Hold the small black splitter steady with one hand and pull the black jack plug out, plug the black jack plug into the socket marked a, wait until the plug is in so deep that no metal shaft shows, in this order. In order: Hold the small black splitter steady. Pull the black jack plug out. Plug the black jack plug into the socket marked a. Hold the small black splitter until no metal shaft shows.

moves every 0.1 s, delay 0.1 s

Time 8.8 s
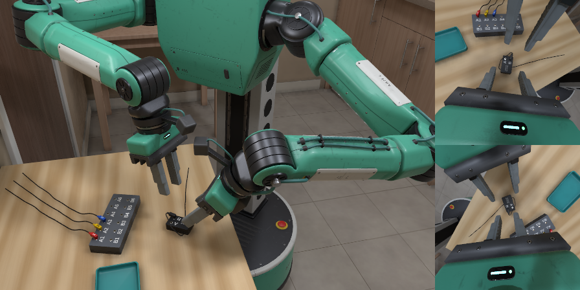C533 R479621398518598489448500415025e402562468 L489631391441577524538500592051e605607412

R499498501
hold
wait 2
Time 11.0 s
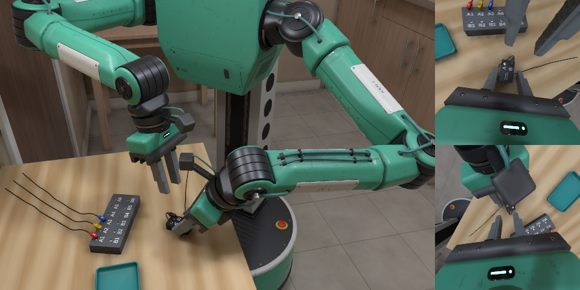C533 R479621398518598489448500415025e402561468 L483641394442578524539500592040e601612412

hold
hold
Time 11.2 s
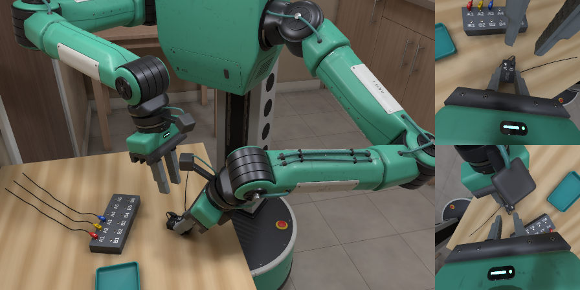C533 R479621398518598489448500415025e402561468 L483641394442578524539500592029e601612412

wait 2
L500494501
L500488500
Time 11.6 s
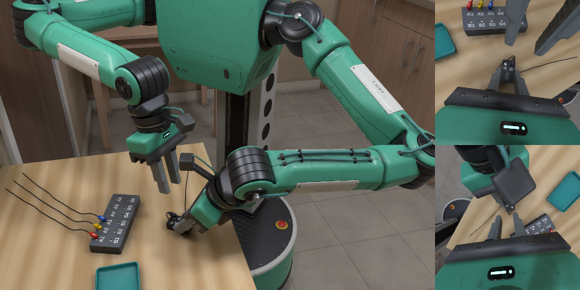C533 R479621398518598489448500415025e402561468 L483641394442578524539500592028e601612412

L503483500
L505481500
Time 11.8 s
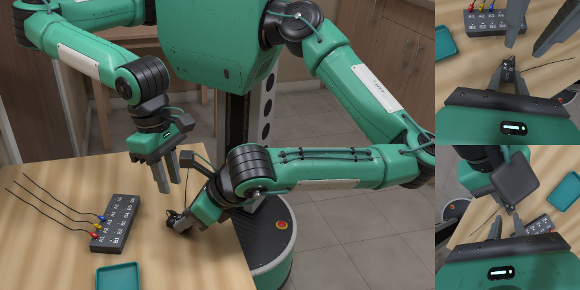C533 R479621398518598489448500415025e402561468 L483638394442578524539500592028e601611411

L506484499
L505489499
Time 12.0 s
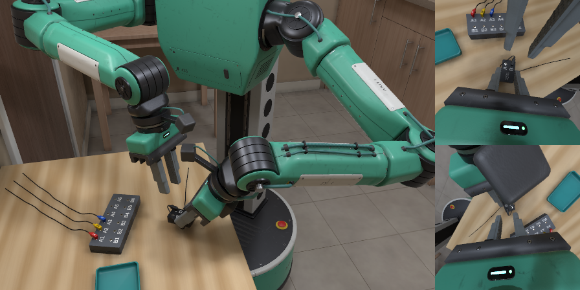C533 R479621398518598489448500415025e402561468 L484635393442578524539500592028e601610411

L503494499
hold
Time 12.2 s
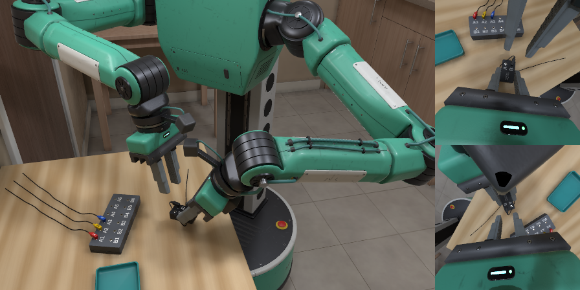C533 R479621398518598489448500415025e402561468 L486632393442578524539500592028e602609411

hold
hold
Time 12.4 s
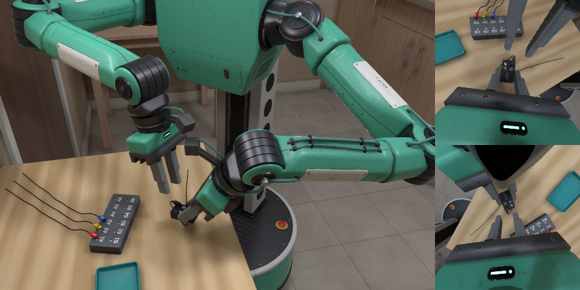C533 R479621398518598489448500415025e402561468 L486632392442578524539500592028e602608411

R498501504499498500500 L498503505500497500500
R496504507499495501500 L495507509500495501500
